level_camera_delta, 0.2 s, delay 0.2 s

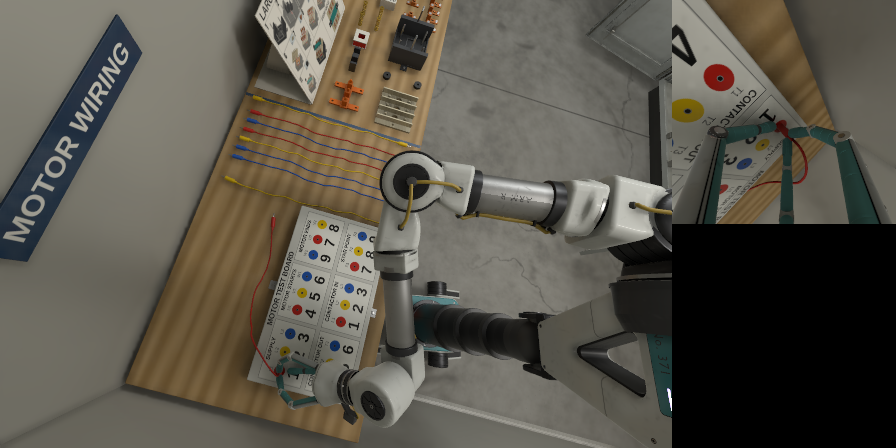R -32 782 -170, -62 78 -4, -78 -62 -5, 18, tips 0 -20 200, 6 11 197, -8 11 197. Base. Camera 847, 11 96 24, 99 -12 0

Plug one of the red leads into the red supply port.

R498506500501500498489i489491496m512491496 B500500500
